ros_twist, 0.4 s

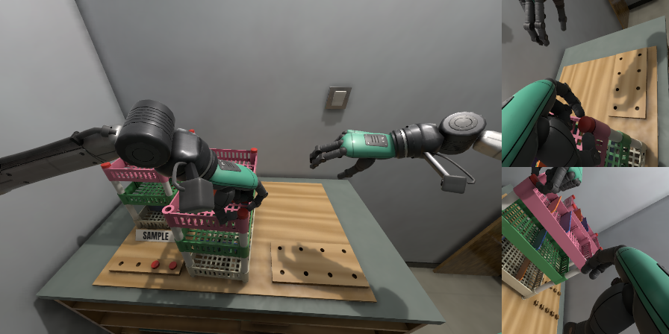R 433 -245 1196, 45 30 -84, 17 90 41, 70, tips 15 4 124, 23 89 125, 6 89 125, -10 41 66, -21 39 59. L 328 -14 1172, 2 0 -100, -44 90 -1, 12, tips 18 -29 106, 18 -67 107, 7 -45 63, -10 -43 56, -22 -42 50. Base. Camera 101 -9 1441, 83 -9 -56, -10 -99 0

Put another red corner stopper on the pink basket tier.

right_twist: {linear: {x: 0.000, y: 0.000, z: 0.000}, angular: {x: 0.00, y: 0.00, z: 0.00}}
right_gripper: {position: 0.070}
right_thumb: {thumb_x: 0.000, thumb_y: 0.000, thumb_z: 0.000}
right_index: {index_x: 0.000, index_y: 0.000, index_z: 0.000}
right_middle: {middle_x: 0.000, middle_y: 0.000, middle_z: 0.000}
right_ring: {ring_x: 0.000, ring_y: 0.000, ring_z: 0.000}
right_little: {little_x: 0.000, little_y: 0.000, little_z: 0.000}
left_twist: {linear: {x: 0.000, y: 0.003, z: 0.011}, angular: {x: 0.00, y: 0.00, z: 0.00}}
left_gripper: {position: 0.018}
left_thumb: {thumb_x: -0.002, thumb_y: 0.010, thumb_z: 0.000}
left_index: {index_x: -0.003, index_y: -0.007, index_z: 0.000}
left_middle: {middle_x: 0.000, middle_y: 0.001, middle_z: 0.021}
left_ring: {ring_x: 0.001, ring_y: 0.007, ring_z: 0.013}
left_little: {little_x: 0.002, little_y: 0.008, little_z: 0.014}
cmd_vel: {linear: {x: 0.000, y: 0.000}, angular: {z: 0.000}}
